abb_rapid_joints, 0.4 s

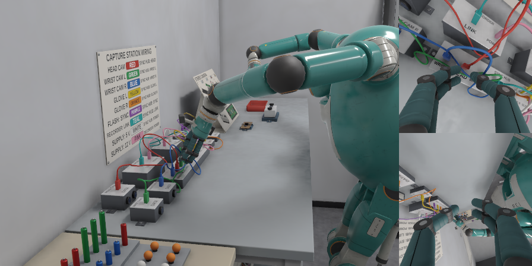R joints 67 91 -64 92 -33 77 16, 415 -308 1006, -12 74 -67, -97 7 24, 23, tips 0 -21 145, 12 19 147, -12 19 147. L joints 78 67 -77 101 -123 57 -1, 587 258 884, 52 -1 -85, 37 -90 24, 16, tips 0 17 145, 12 -16 147, -12 -16 147. Torso joints 474. Base. Camera 229 1506 1275, 23 -94 -24, -97 -23 -3
T_ROB_R: MoveAbsJ [67.3,91.2,-64.4,91.8,-33.3,76.8,16.0], vmax, fine, tool0;
T_ROB_R: g_MoveTo 22.7;
T_ROB_R: Set_thumb [0.0,-20.6,145.5];
T_ROB_R: Set_index [11.5,19.3,146.8];
T_ROB_R: Set_middle [-11.5,19.2,146.7];
T_ROB_L: MoveAbsJ [77.5,66.6,-77.2,100.8,-122.9,56.9,-0.8], vmax, fine, tool0;
T_ROB_L: g_MoveTo 16.1;
T_ROB_L: Set_thumb [0.0,17.3,145.3];
T_ROB_L: Set_index [11.5,-16.2,146.7];
T_ROB_L: Set_middle [-11.5,-15.7,147.0];
Set_torso [474.0];
Set_base [0.0,0.0,0.0];

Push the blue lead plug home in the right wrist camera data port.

T_ROB_R: MoveAbsJ [67.2,90.9,-64.5,91.6,-33.4,76.8,15.9], vmax, fine, tool0;
T_ROB_R: g_MoveTo 22.6;
T_ROB_R: Set_thumb [0.0,-19.9,144.8];
T_ROB_R: Set_index [11.5,19.1,146.8];
T_ROB_R: Set_middle [-11.5,19.5,146.8];
T_ROB_L: MoveAbsJ [74.7,72.3,-78.4,112.1,-138.3,54.0,5.2], vmax, fine, tool0;
T_ROB_L: g_MoveTo 15.9;
T_ROB_L: Set_thumb [0.0,17.0,145.4];
T_ROB_L: Set_index [11.5,-15.6,146.5];
T_ROB_L: Set_middle [-11.5,-15.9,147.0];
